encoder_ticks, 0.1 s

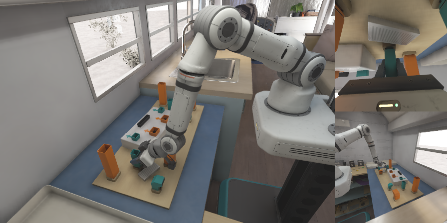R joints -37 60 105 52 -40 -17, 631 296 63, 77 -4 -63, 4 100 -1, 27. Torso joints 610. Camera 315 735 628, 28 -79 -55, -95 -30 -6
1623,2726,3237,2635,1598,1860,27,610

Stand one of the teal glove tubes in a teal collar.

1628,2694,3258,2620,1610,1852,21,611
